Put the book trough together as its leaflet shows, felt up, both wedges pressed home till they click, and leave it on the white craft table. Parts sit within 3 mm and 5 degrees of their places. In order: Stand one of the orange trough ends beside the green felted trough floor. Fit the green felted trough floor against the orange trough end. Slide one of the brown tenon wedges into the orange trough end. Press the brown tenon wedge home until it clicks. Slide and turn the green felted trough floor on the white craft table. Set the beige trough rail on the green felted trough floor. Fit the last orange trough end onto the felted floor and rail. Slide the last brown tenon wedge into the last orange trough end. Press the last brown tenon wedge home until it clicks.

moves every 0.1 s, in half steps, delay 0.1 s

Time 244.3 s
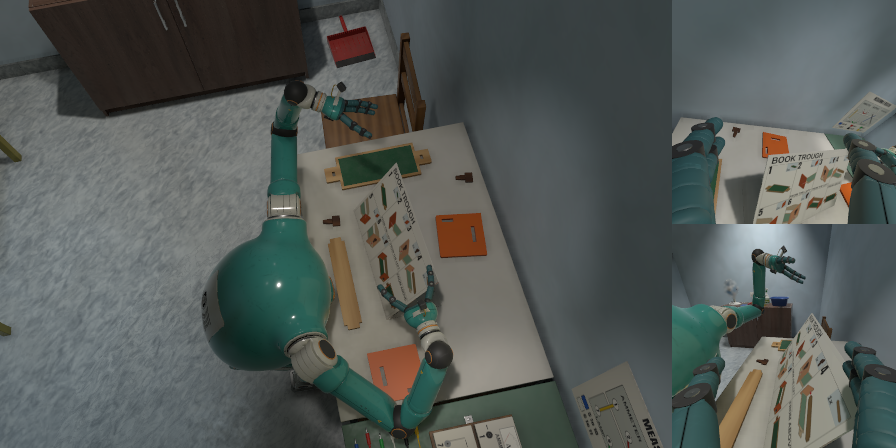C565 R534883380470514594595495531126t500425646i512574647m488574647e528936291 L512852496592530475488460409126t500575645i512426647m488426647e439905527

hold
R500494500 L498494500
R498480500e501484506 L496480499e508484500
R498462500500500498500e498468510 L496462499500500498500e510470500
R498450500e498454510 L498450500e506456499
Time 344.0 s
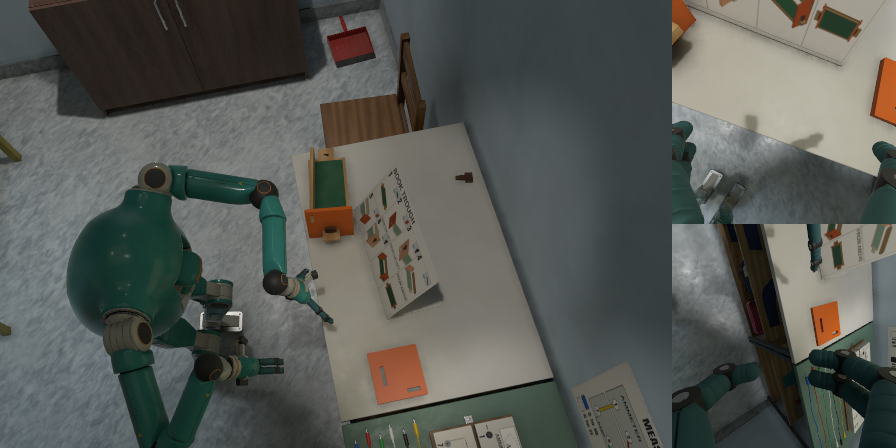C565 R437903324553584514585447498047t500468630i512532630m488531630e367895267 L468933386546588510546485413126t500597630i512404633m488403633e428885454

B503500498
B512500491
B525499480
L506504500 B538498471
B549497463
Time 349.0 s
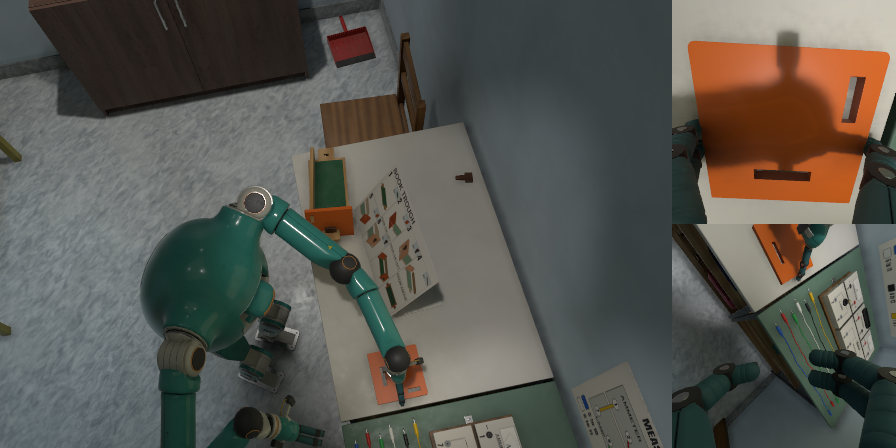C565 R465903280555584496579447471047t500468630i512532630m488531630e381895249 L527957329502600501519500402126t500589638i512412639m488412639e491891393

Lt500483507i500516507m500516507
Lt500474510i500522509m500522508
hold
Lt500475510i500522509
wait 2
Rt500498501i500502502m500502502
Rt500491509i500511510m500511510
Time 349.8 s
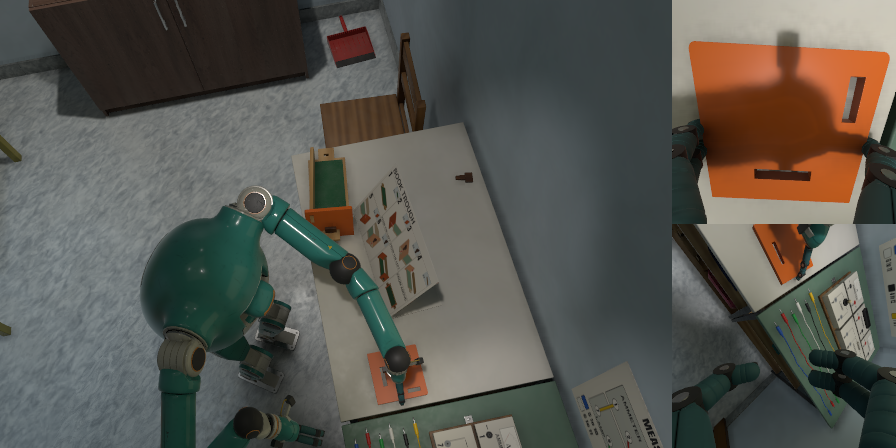C565 R465903280555584496579447471047t500467630i512532631m488532631e381895249 L527957329502600501519501402126t500587637i512414639m488414639e491891393

Rt500476516i500526516m500526516
Rt500464514i500531514m500531514
Rt500472507i500526507m500526507
Rt500483500
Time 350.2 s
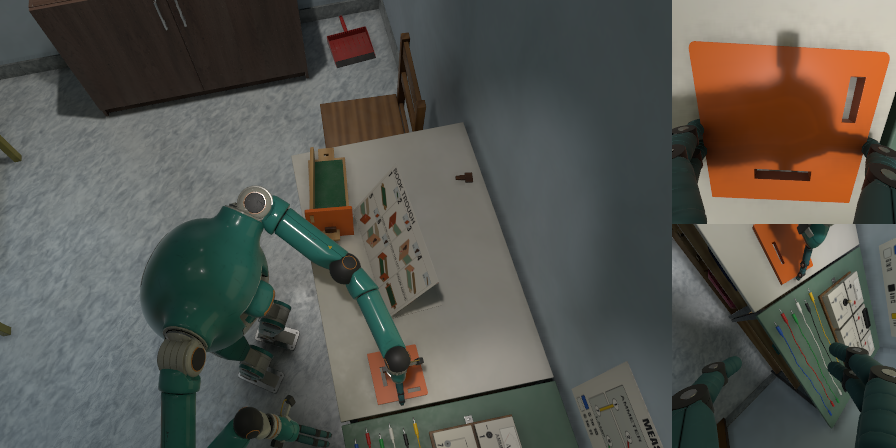C565 R465903280555584496579447471115t500433647i512565647m488565648e381895249 L527957329502600501519501402126t500587638i512414639m488414639e491891393

Rt500492498i500509499m500509499
hold
hold
Rt500499500 L500500500
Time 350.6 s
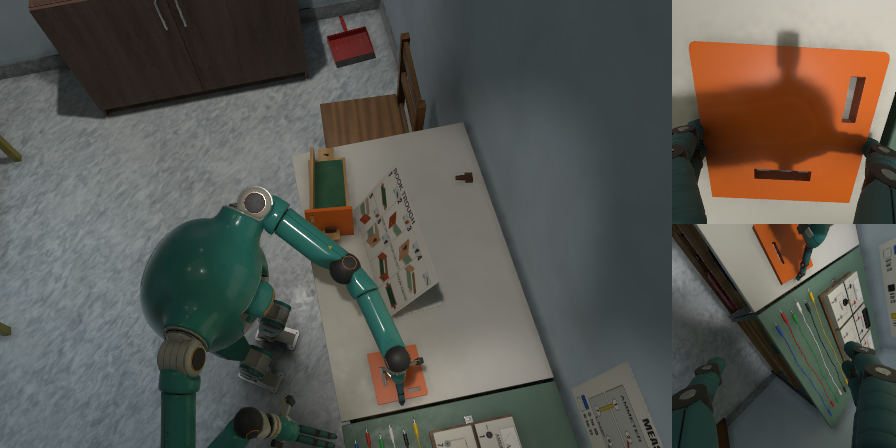C565 R465903280555584496579447471126t500426645i512573647m488573647e381895249 L527957329502600501519501402126t500587638i512414639m488414639e491891393

L500490500
L501468502500498500500
R501498504500498500500t500505500i500496500m500496500 L499444504498498501500
R506498511501494502500t500512500i500488500m500488500 L493424511495494504500
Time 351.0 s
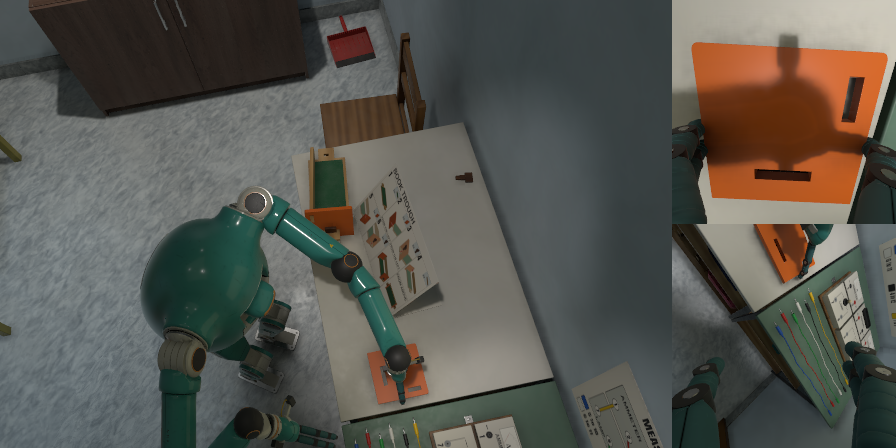C565 R465903280555584496579447471126t500425645i512574647m488574647e381895249 L527953329502600501519501402126t500588637i512414639m488414639e492890394

R510500518503490501500t500512500i500488500 L488414521492488507500
R515498524505486502500t500510499i500489499m500490499 L484408533488482508500
R518496532505484502500t500507500i500489500m500490500 L479406542487476511500e535490575
R521494535505482502500t500505500i500489500m500489500 L477404544486474514500
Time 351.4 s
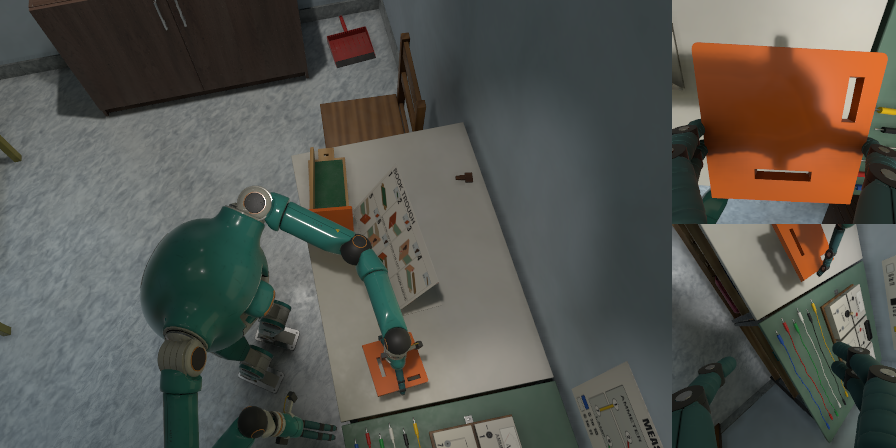C565 R468902284553585502582449476103t500439645i512559647m488559647e384895249 L524934334498600493530494405126t500588637i512414639m488414639e499885406

R521496535505480502500t500505500i500488500m500489500 L477406544484474514500
R521496535506480504500t500506500i500488500m500489500 L478402546483474512500
R521496535506480504500t500508500i500488500m500489500 L478404546483476512500e517474566
R521496535505482502500t500508500i500488500m500489500 L477404544484476514500e515464565
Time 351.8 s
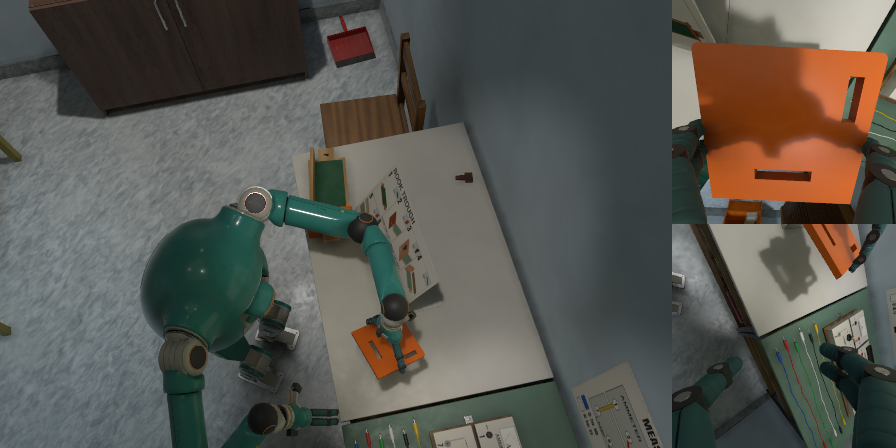C565 R472901292550586513587452487082t500446646i512545647m488546647e392894249 L519913343492598479549486414126t500588637i512414639m488414639e505882422

R523496534505482502500t500509500i500488500m500488500 L476402545484474514500e511466562
R523498534505480502500t500509500i500495500m500490500 L476404545484474514500e507474557
R521496535505480502500t500509500i500495500m500495500 L477404544484474514500
R519496536505480502500t500509500m500496500 L478408546485474516500
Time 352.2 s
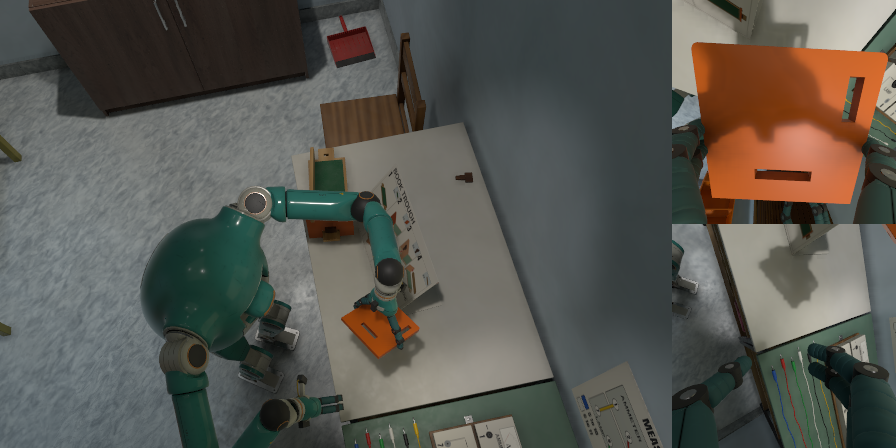C565 R477900301545586525589454499058t500458646i512533647m488533647e403895251 L513889354488592463568480429126t500588637i512414639m488414639e507874438

R520496538503478501500t500501500 L480416552487472517500e496460565
R519498542501474497500t500508498i500492498m500491498 L487434564492470524500e493466575
R517498547500470494500t500505500i500499500m500499500 L491450577495468534500e488484579
R514500550497466492500t500505500i500501500 L497472588498464543500
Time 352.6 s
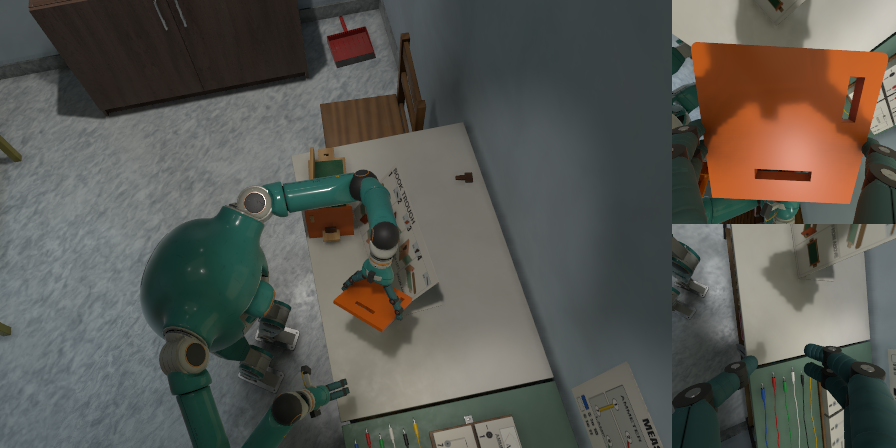C565 R481900309540585533587453513046t500465645i512528646m488528646e410895253 L510875365484587454583487446126t500588637i512414639m488414639e506868450

R512496553497462491500 L500474596500462547500
R511500555497462491500m500502500 L501482599500462549500
R512498553496462489500 L501482599500464549500
R513498555496462489500 L501482599500462549500
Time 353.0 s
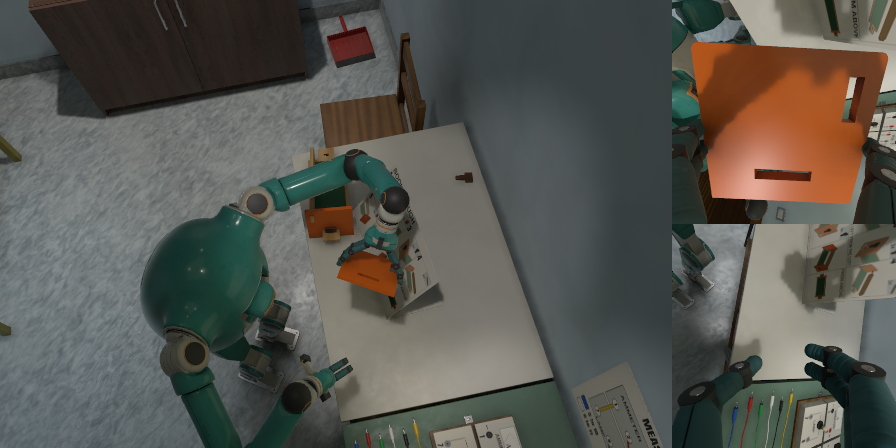C565 R483899321536583542577448538046t500467645i512530646m488530647e418897257 L509870386469578446594517472126t500588637i512414639m488414639e501869468

R513498555496462489500 L501482597500462549500
R512498551496464489500 L499482594502464546500
R510498545497468491500 L499484585502468542500
R508500535497474492500 L500488566501476532500
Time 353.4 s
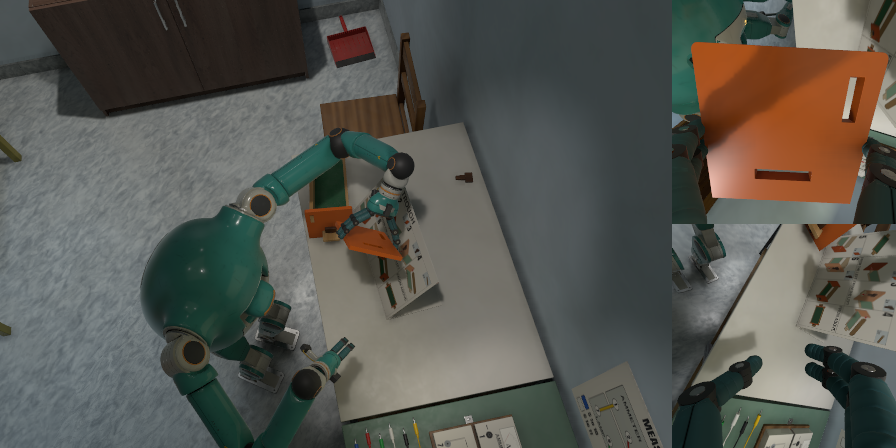C565 R486899334529582549556444560046t500467645i512531646m488531647e428898264 L508866409460564435585553500126t500588637i512415639m488414639e486868492

R506500523498482494500 L500492542499484522500
R502500512499492498500 L500496519
L500498506
hold
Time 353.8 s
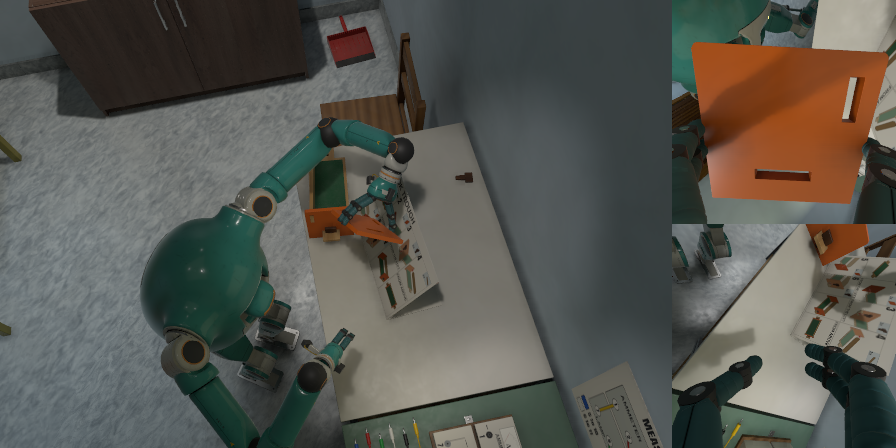C565 R487899338527582551550443565046t500467645i512531646m488531647e431898266 L508864415459560431579561506126t500588637i512415640m488414639e482866497

hold
hold
B499502502
B498506505
B498511509
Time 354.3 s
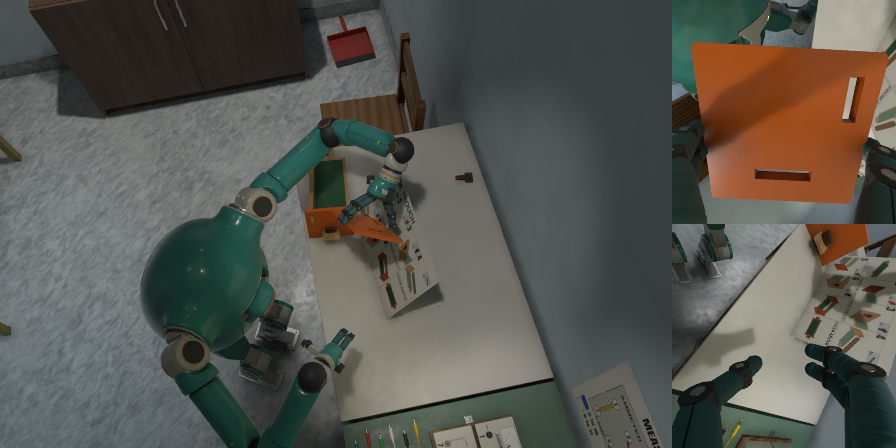C565 R487899338527582551550443565046t500467645i512531646m488531647e432898267 L508864415459560431579561506126t500588637i512415640m488414639e481866498

B497515513
B496519516
B496522519
B495526522
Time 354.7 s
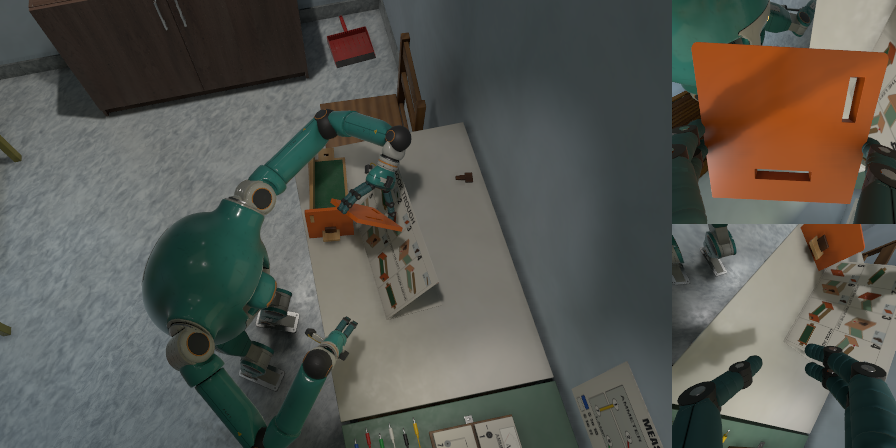C565 R490899350525582552547443567046t500467645i512531646m488531647e439898277 L508864428462560430579561509126t500588637i512415640m488414639e477866510

B494529524
B493531526
B492533528
B492535530
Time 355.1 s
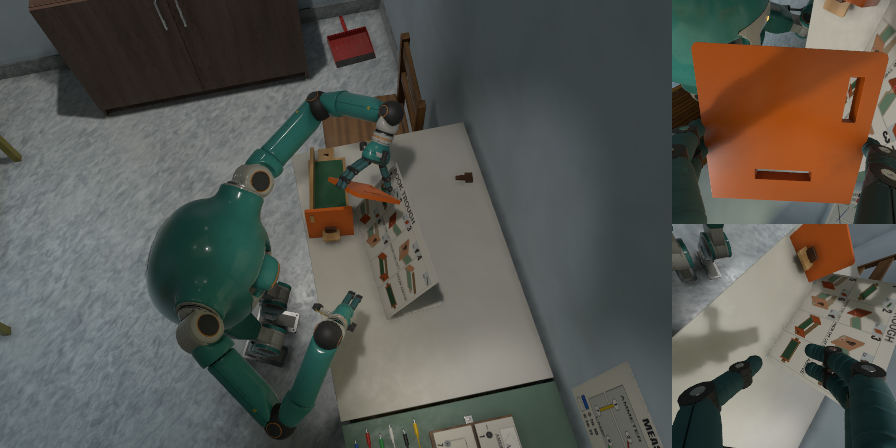C565 R494899368521582554542443570046t500467645i512531646m488531647e446898290 L506864447467560427578561514126t500588637i512415640m488414639e471866525

B492536531
B492537532
R500500500 L500500500 B492538532
B492537532
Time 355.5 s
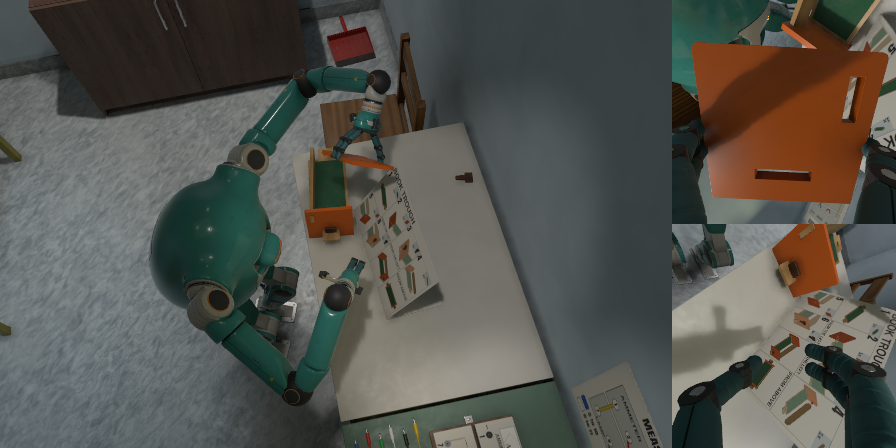C565 R498899397515582555535443575046t500467645i512531646m488531647e460898318 L502864477475560424576561523126t500588637i512415640m488414639e457866554

B492536531
B492535530
B493534528
B493532527
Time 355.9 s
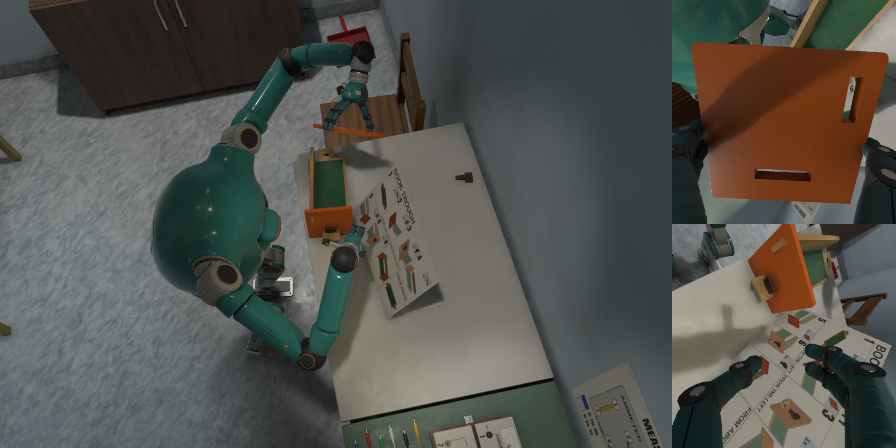C565 R498899423510582557528443577046t500467645i512531646m488531647e468898340 L495864503482560422574561530126t500588637i512415640m488414639e443866575

B494528524
B494525522
B495522519
B496518516
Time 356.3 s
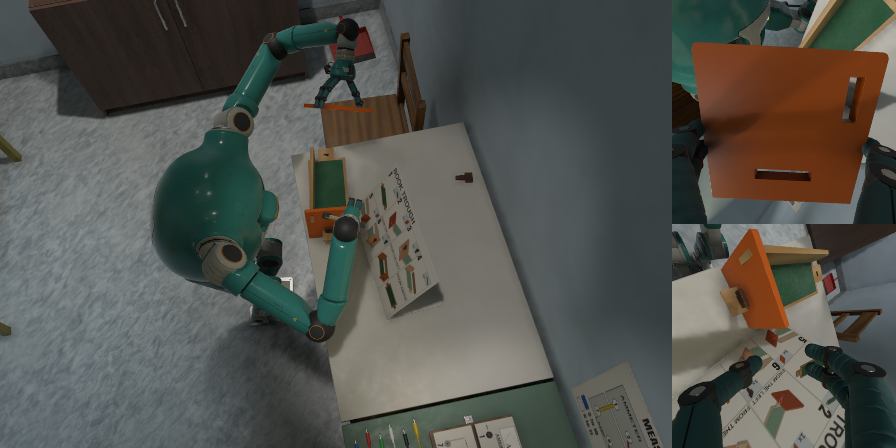C565 R497899441506582557523443579046t500467645i512531646m488531647e471898354 L488864521487560421571561534126t500588637i512415640m488414639e434866587

B498514512
B498511509
B499506505
hold
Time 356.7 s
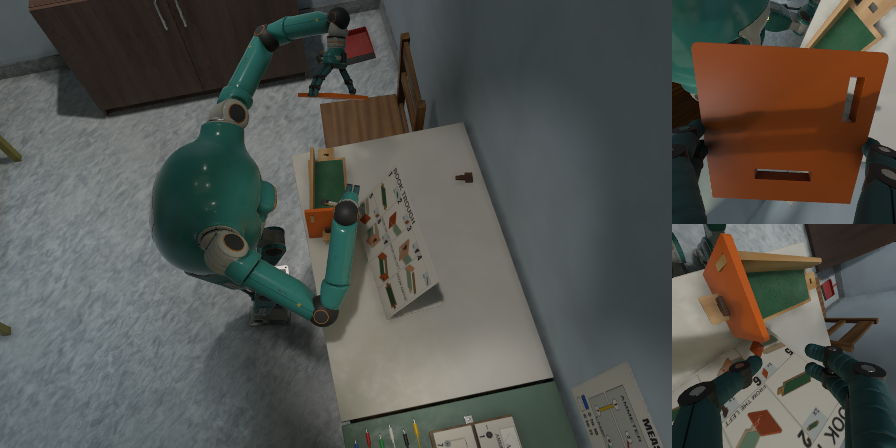C565 R496899453504582557519443580046t500467645i512531646m488531647e474898365 L484865532490560420570561537126t500588637i512415640m488414639e427866596

hold
hold
hold
hold
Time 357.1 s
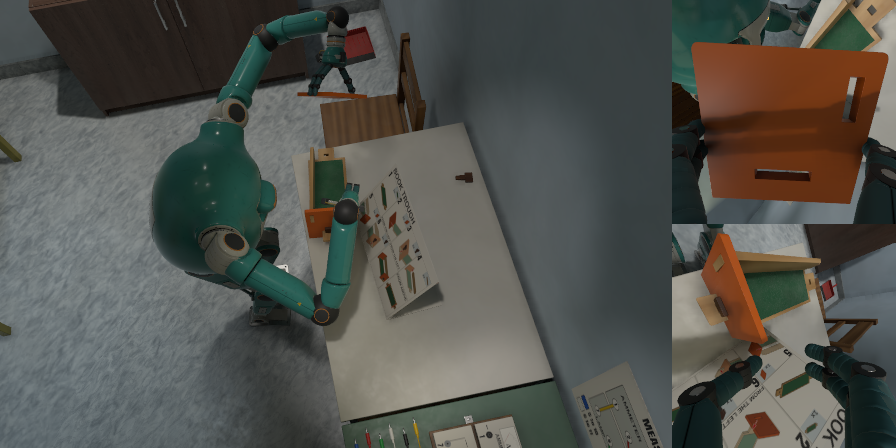C565 R496899452504582557519443580046t500467645i512531646m488531647e474898365 L484864532490560421570561537126t500588637i512415640m488414639e427866596

R495502508498494498500 L497502510499496508500
R493504515498486494500 L496506522497490518500
R488504529497478488500 L493510538494482532500
R481506541495470484500 L488514551493474544500
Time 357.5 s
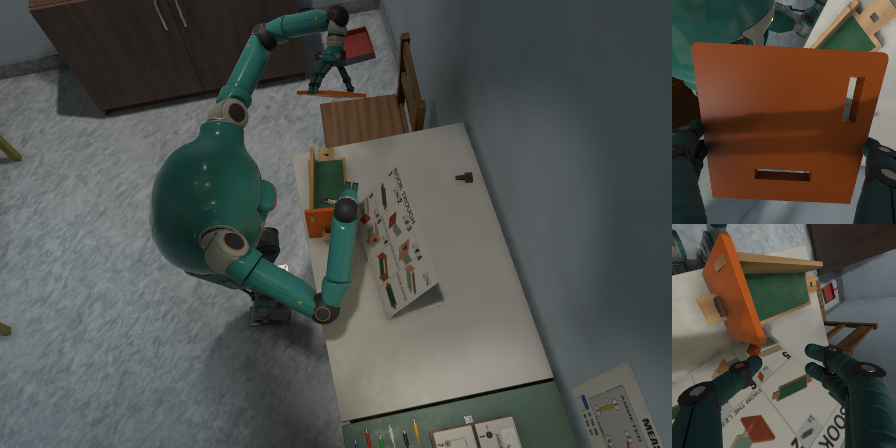C565 R495899455503582557512443581046t500467645i512531646m488531647e476897368 L483865535489557419562568539126t500588637i512415640m488415639e423865597

R479508544495464484500 L485518559492472550500
R476508546495462482500 L485518561492470552500
R478508546495462482500 L485518561490470553500
R476508548495460482500 L485518563490470553500
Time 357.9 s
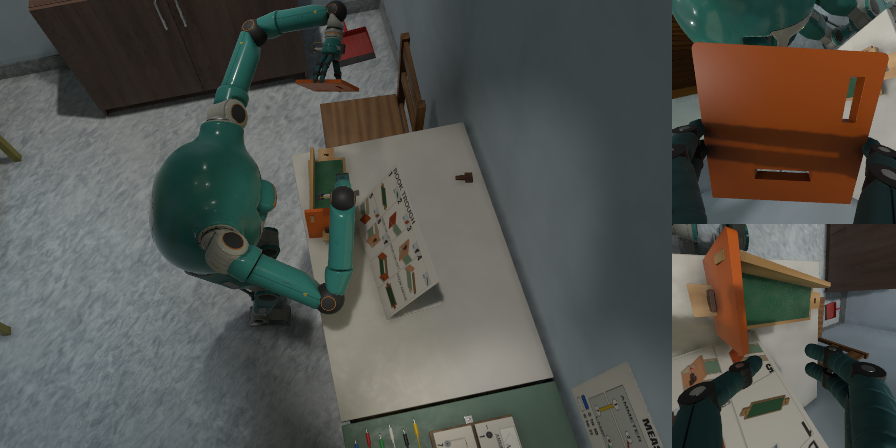C565 R490901465499584554482447583046t500468645i512531646m488531647e480896376 L480869548488547413523587544126t500588637i512415640m488415639e414860599

R476508548495460482500 L485520563492470554500
R478508548495462482500 L485518561492470554500t500474511i500520508m500518508
R476508548495462482500 L485520559490470553500
R474508548495462482500 L486524555492470554500
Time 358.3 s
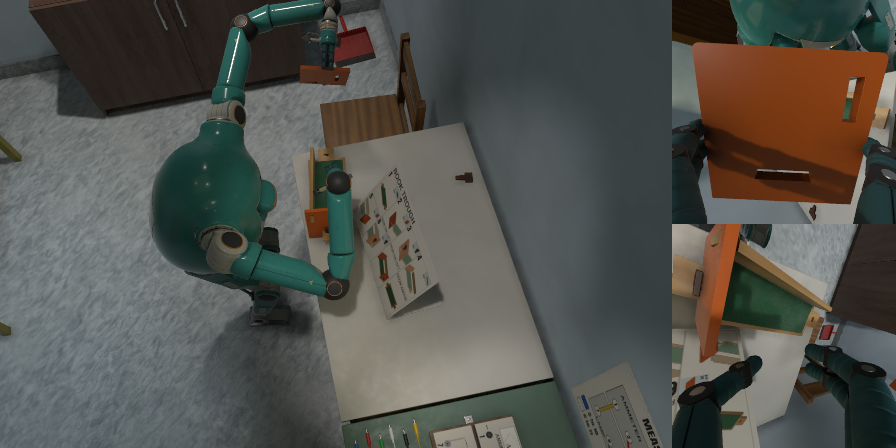C565 R485903476495587550451454574046t500467645i512531646m488531647e483894387 L477873561492535407476590536126t500588637i512415640m488415639e408855599

R472514552494460479500 L486540545492472554500
R469518558492458479500 L488558531492474554500
R465522563490456479500 L491580513492478556500
R461526565488454477500 L492594501492480558500
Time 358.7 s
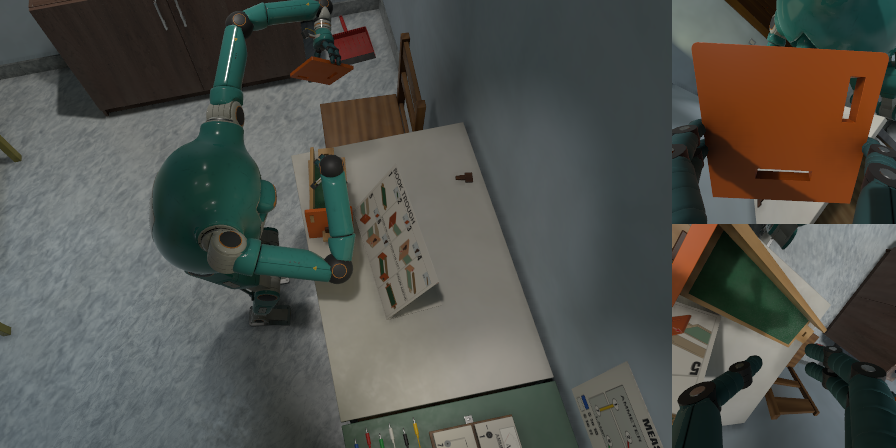C565 R478906487494590543424468556046t500467645i512531646m488531647e485891400 L474883570500527404435574521126t500588637i512415640m488414640e406855599

R459530567488452477500 L492604497492478558500
R457528569490454477500 L492604495492478558500
R457528569490454477500 L492602495492480558500
R459528565488454477500 L494600494494480556500
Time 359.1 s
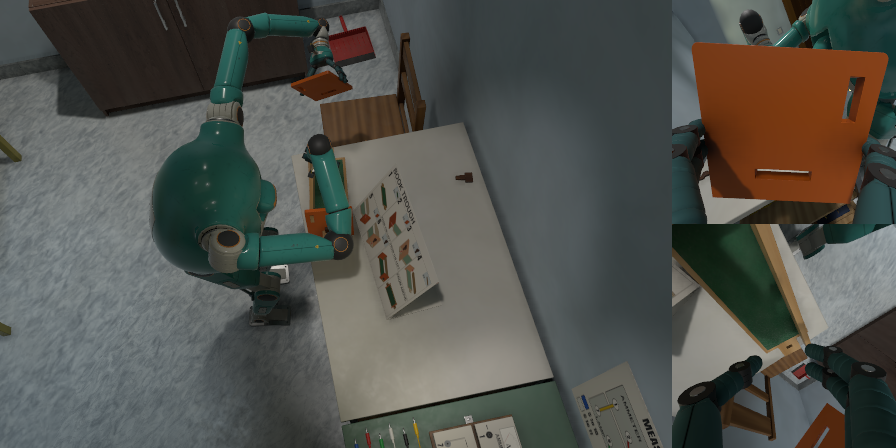C565 R469913502496594533405487527046t500467645i512531646m488531647e485887419 L473906569505520402408538503126t500588637i512415640m488414640e406866601

R465532558489460481500 L495594490494482548500
R472536550493470485500 L495584482495486538500
R483540535497482490500 L498568472498490524500
R492540521498490494500 L501552464499496512500
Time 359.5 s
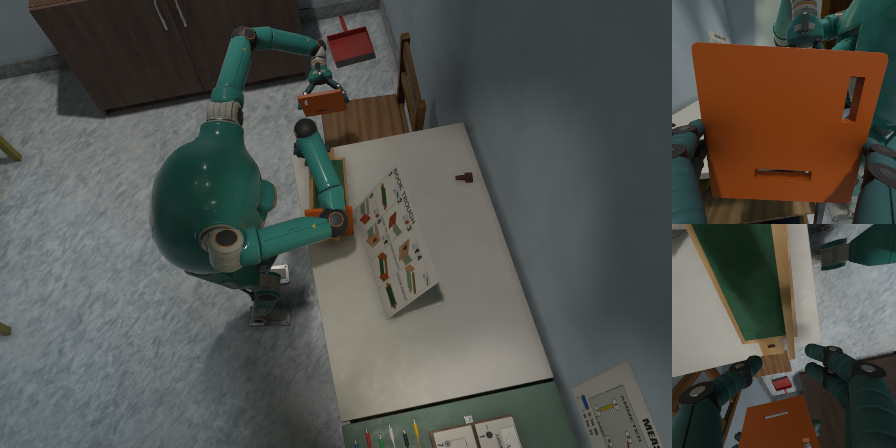C565 R462920514501597525400501501046t500468645i512531646m488531647e481885431 L472925566510518402401506490126t500588638i512415640m488414639e406876601

R497532512 L500536468
R500522506 L502520478
L501508490
hold
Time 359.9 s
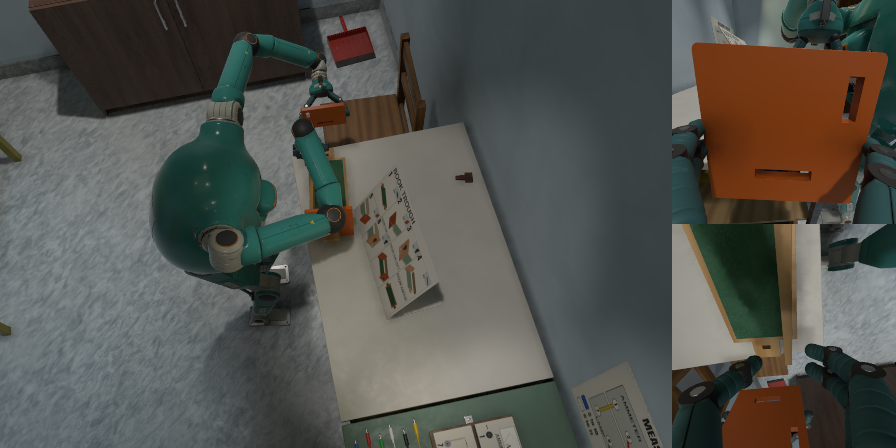C565 R462927516502597525400502498046t500468645i512531646m488531647e480887432 L472932560511518402401503490126t500588638i512415640m488414639e406880601

hold
R500500500
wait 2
R498510500
R498522502500500502500
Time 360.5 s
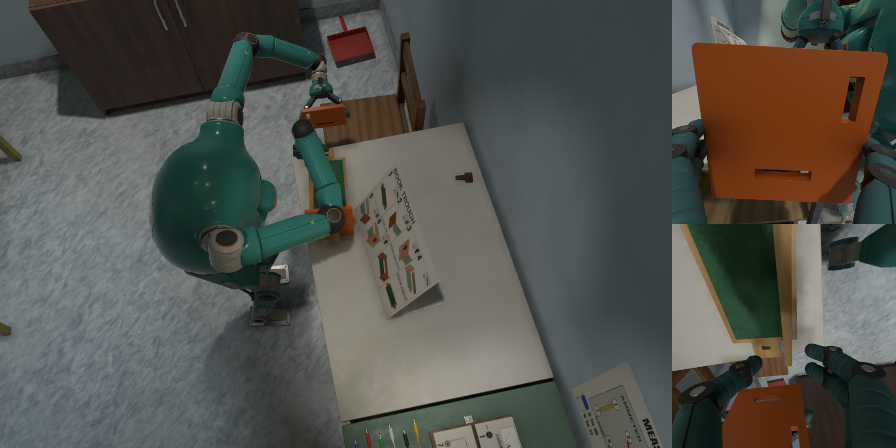C565 R462927517502597525400502498046t500468645i512531646m488531647e480888432 L472932560511518402401503490126t500588638i512415640m488414639e406879601

R498536504
R498544506500500502500t500504500i500496500m500496500
R495546508500498502500t500505500m500495500
R498542506t500505500i500495500m500495500
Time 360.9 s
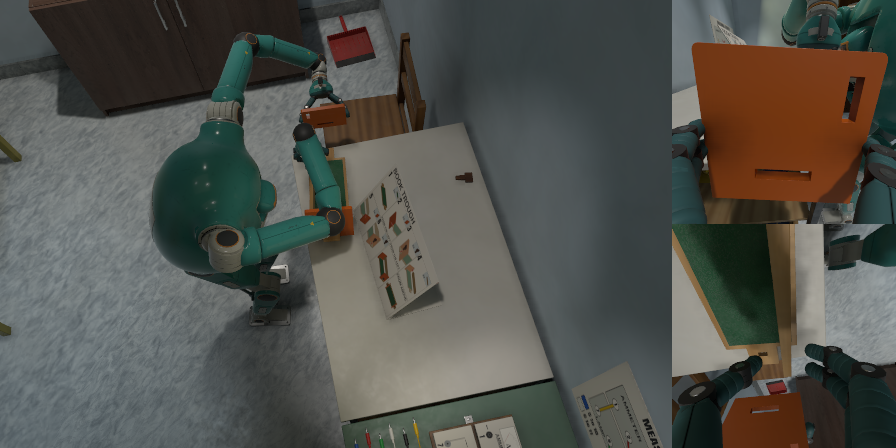C565 R461934517500597525400501498045t500468645i512530646m488530647e479891432 L472933560511518402401503490126t500588638i512415640m488414639e406879601

R500530506t500505500i500496500m500495500
R500520504t500502500i500498500m500498500
R500510502t500510497i500492498m500492498
Rt500503500i500498500m500497500
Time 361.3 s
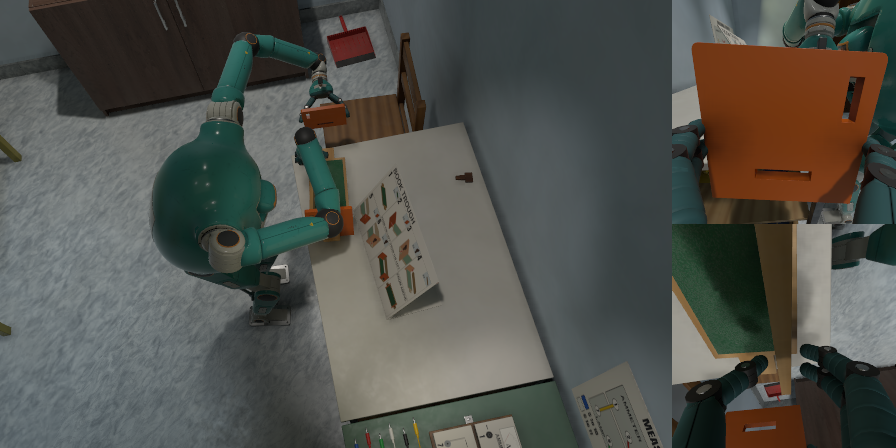C565 R461941519500597524400500497034t500474645i512525646m488525647e478895433 L472932560511518402401503490126t500588638i512415640m488414639e406879601

Rt500509498i500493499m500492498
Rt500500501i500500501m500499500
Rt500509497i500493498m500493498
Rt500501501i500497501m500498501
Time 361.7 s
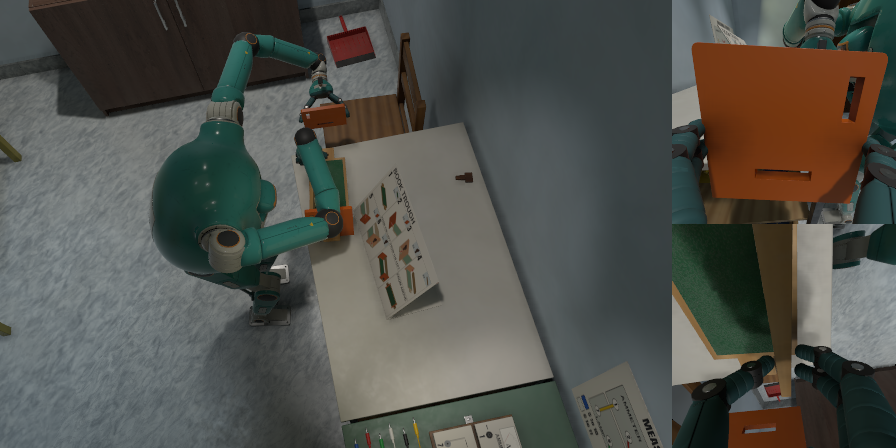C565 R461941519500597524400500497021t500481644i512520646m488518645e478895433 L472932560511518402401503490126t500588638i512415640m488414639e406879601

Rt500501501
Rt500500502i500498501m500499501
Rt500502501i500496500m500497500
Rt500503500i500496500m500496500
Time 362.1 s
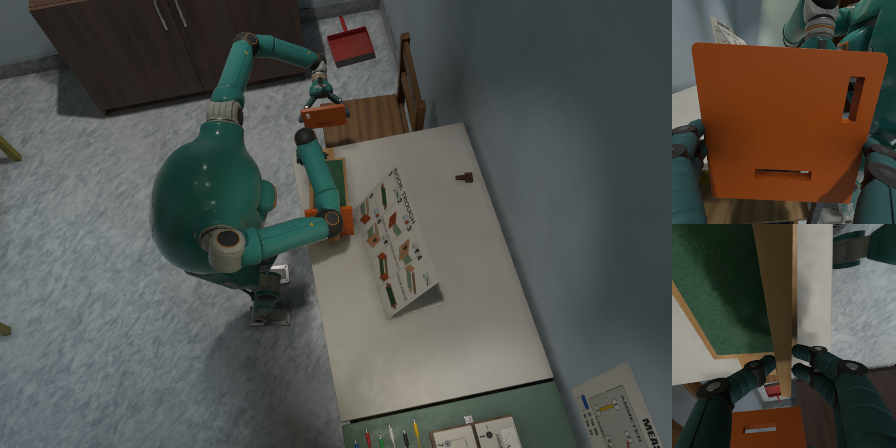C565 R461941519500597524400500497014t500484645i512515646m488515646e478895433 L472932560511518402401503490126t500588638i512415640m488414639e406879601

Rt500504500i500496500
Rt500504500i500496500m500496500
Rt500499500i500501500m500499500
Rt500509496i500493497m500493497
Rt500518491i500486494m500486494
Rt500525486i500480491m500482491
Rt500523487
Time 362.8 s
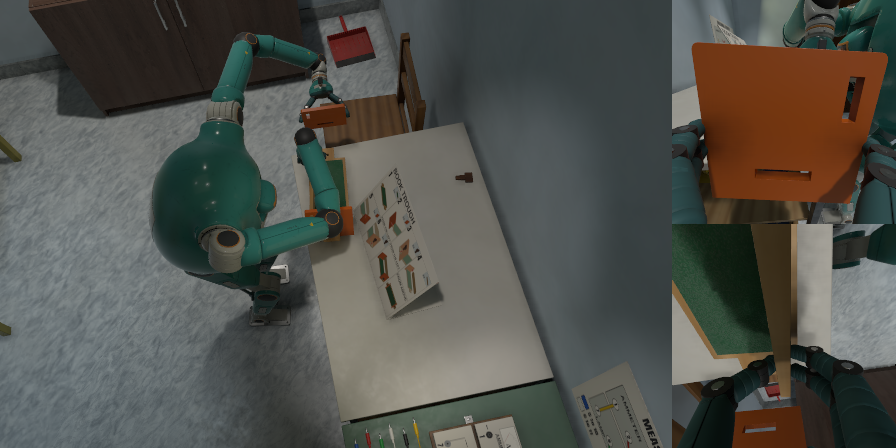C565 R461941519500597524400500497006t500488644i512512646m488511646e478895433 L472933560511518402401503490126t500588638i512415640m488414639e406879601

Rm500482492 Lt500473510m500518507
hold
hold
R500492500504500500500 L500500496
R500482500508500501500 L499502492
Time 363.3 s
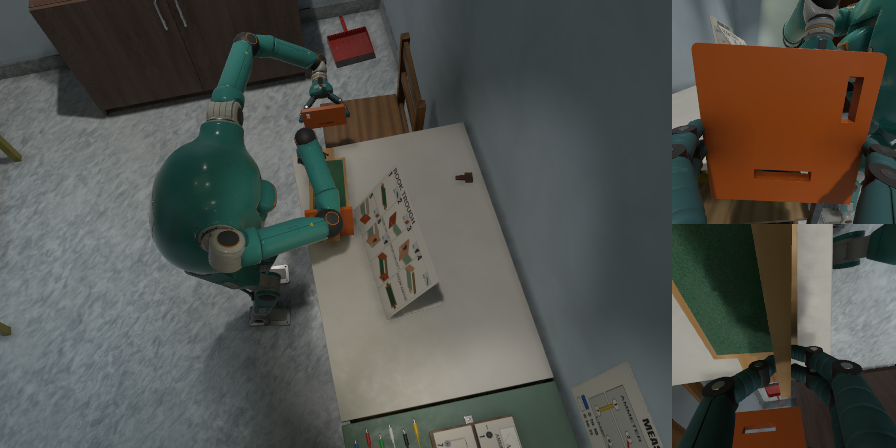C565 R461941519499597525400500497006t500488644i512511646m488511646e478895432 L472933559511518402401503490126t500587638i512414639m488414639e406879601

R500470502514500501500 L497506484
R498460502518500501500 L498506478498498500500
R500454496520500502500 L498508474
R501452492520500502500 L496508472
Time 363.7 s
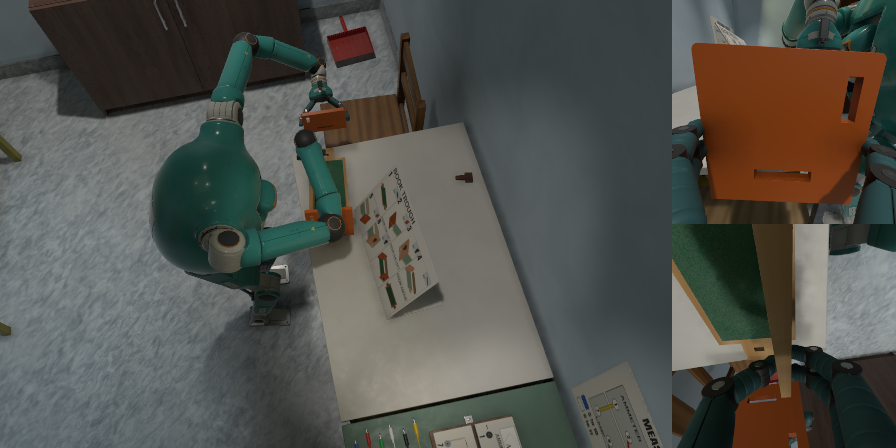C565 R461934519499593536400500497006t500488644i512511646m488511646e479895429 L472934556512517402401503489126t500587638i512414639m488414639e406880601

R499450484522500502500 L496508472
R500450478522500500500 L498508474498500502500
R502452474520500500500 L498508474
R502456474520500502500 L498506476
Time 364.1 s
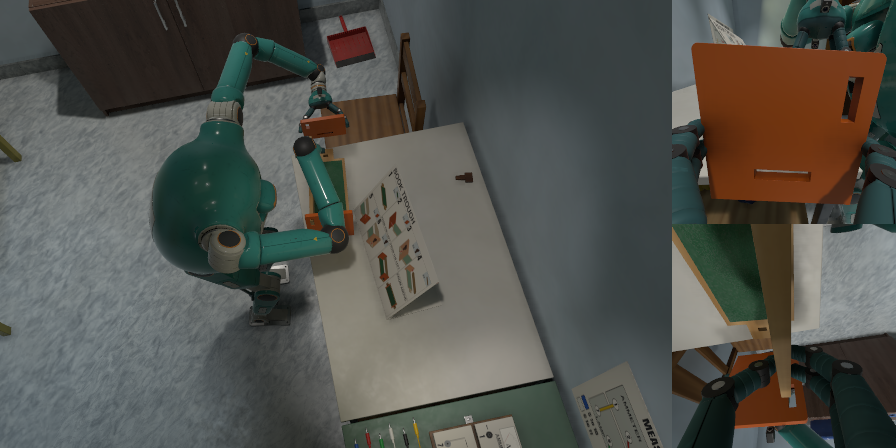C565 R461923516498587550400500497006t500488644i512511646m488511646e482896420 L471936550512516402401502489126t500587638i512414639m488414639e406881601

R500466478516500501500 L497504482
R499478484510500501500 L497504488
L498502494
R500496498
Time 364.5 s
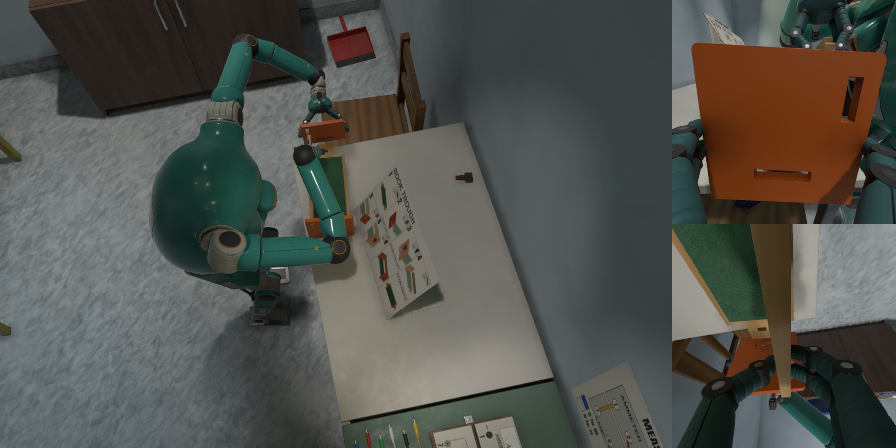C565 R461917512498581559400499497006t500488644i512511646m488511646e483897412 L471937546512516402401502489126t500587638i512414639m488414639e405881601

hold
hold
hold
L499496492
L499494482
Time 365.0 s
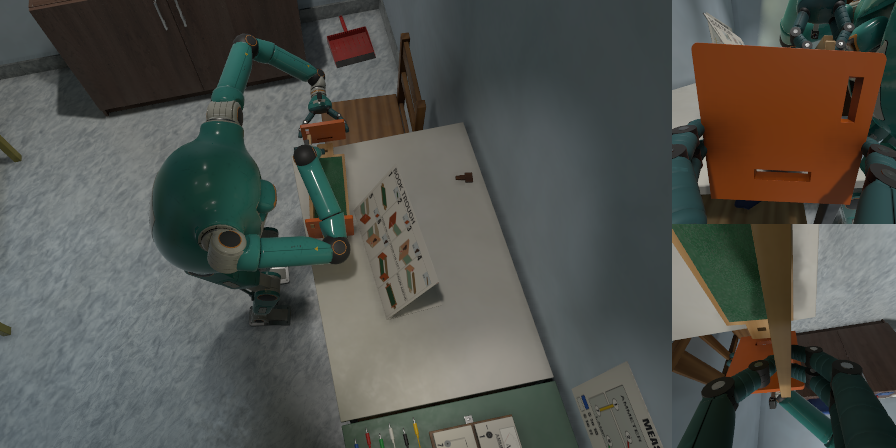C565 R461917512498581558400499497006t500488644i512511646m488511646e483897412 L471937545512516402401502489126t500587638i512414639m488414639e405881601

L500494478
L500494480502500500500
hold
hold
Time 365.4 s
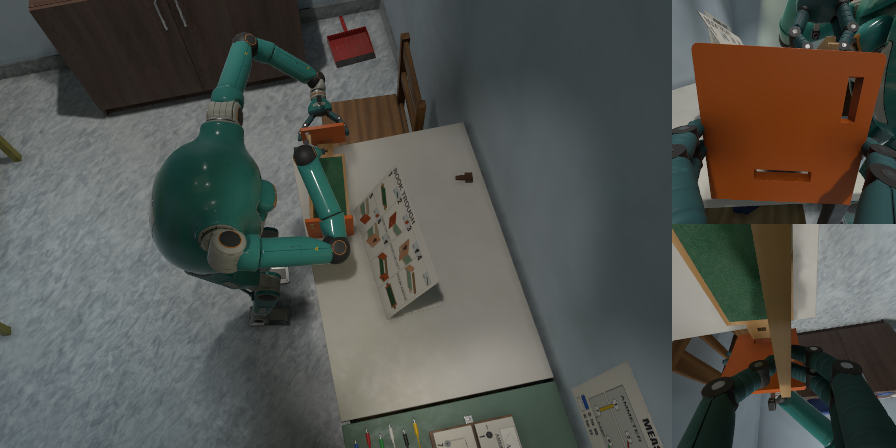C565 R461917512498581558400499497006t500488644i512511646m488511646e483897412 L471936542511517402401502489126t500587638i512414639m488414639e405880601

hold
hold
L500498498
hold
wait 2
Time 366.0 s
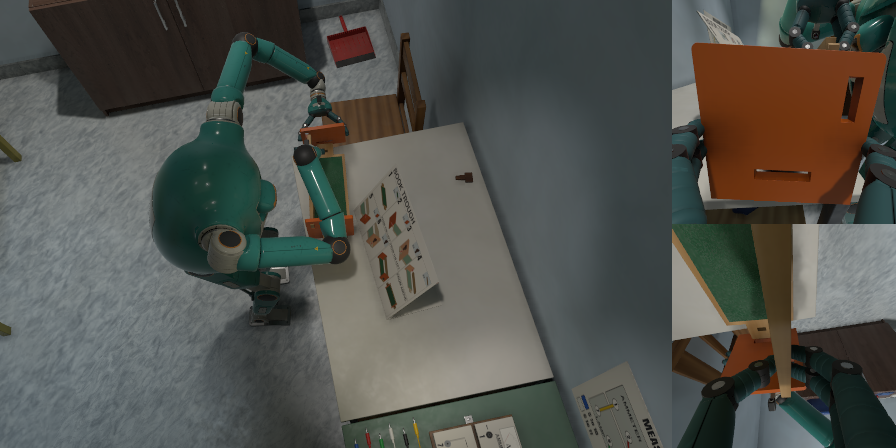C565 R461917512498581558400499497006t500488644i512511646m488511646e483897412 L471936541512517402401502489126t500587638i512414639m488414639e405880601

L499500492500498502500
L499504484
L503508486
L506510494
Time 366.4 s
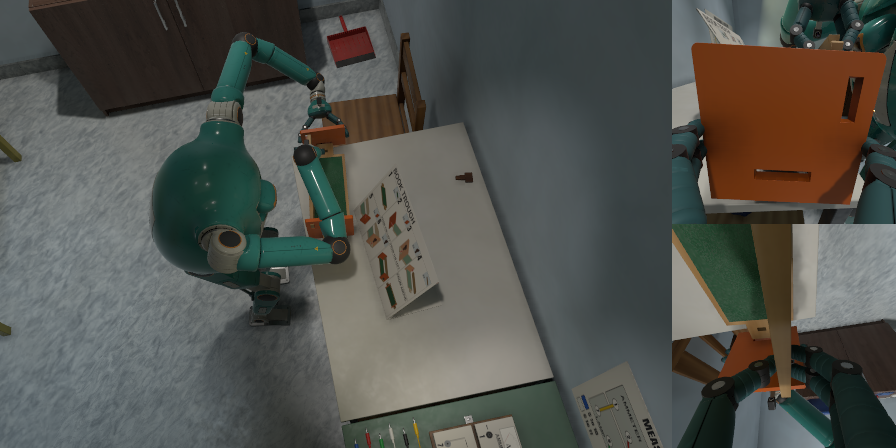C565 R461917512498581558400499497006t500488644i512511646m488511646e483897412 L471937539512517402401501488126t500587638i512414639m488414639e405881601

L504508502490500499500
L500504504478500498500
L500504502474502500500
L500502500478504500500
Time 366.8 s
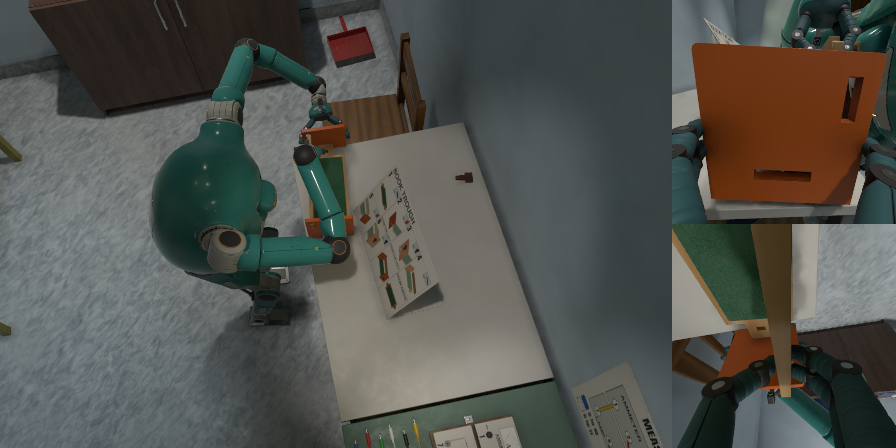C565 R461917512498581558400499497006t500488644i512511646m488511646e483897412 L472938540512507401401500488126t500587638i512414639m488414639e406886600

L500500494486506499500
L501498490492508499500
Lt500475510i500522509m500520508
hold
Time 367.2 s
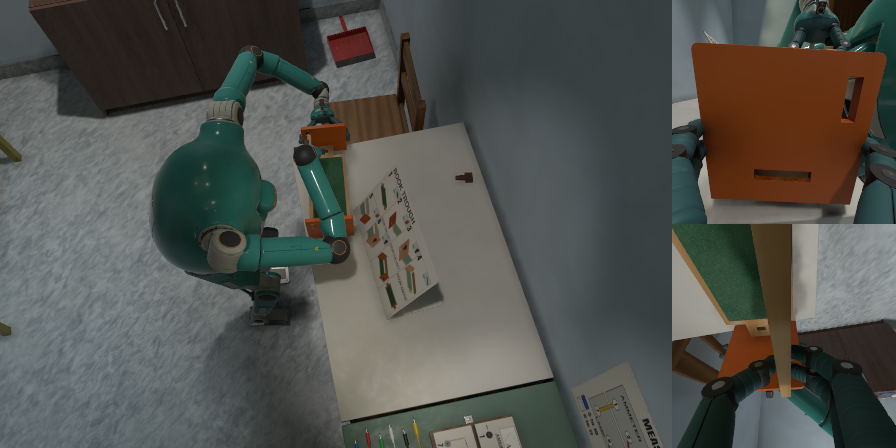C565 R461917512498581558400499497006t500488644i512511646m488511646e483897412 L472938538507497400400500493126t500587638i512414639m488414639e408894598

L498500500
hold
hold
hold
R498502500498500500500 L500498496
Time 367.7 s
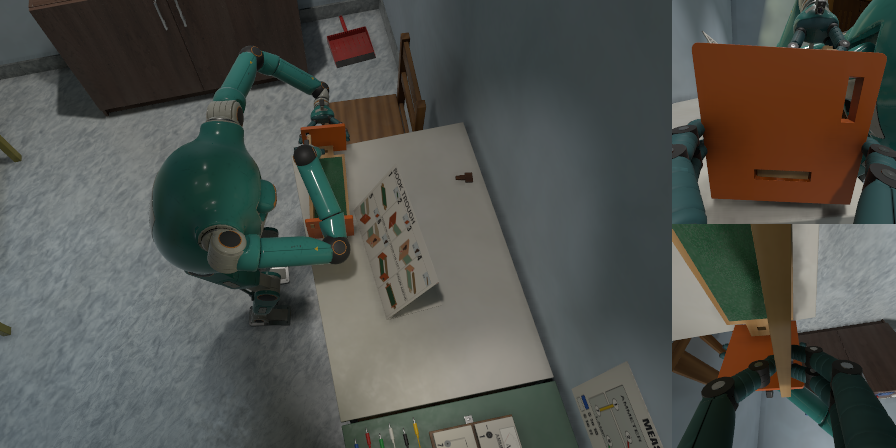C565 R461917512498581558400499497006t500488644i512511646m488511646e483897412 L472938538507497400400500493126t500587638i512414639m488414639e408894598

R496506502496498500500 L500500494
R494514502494498500500 L501500490
R494520502492498499500 L501500486498500500500
R492522501490496499500 L501498482
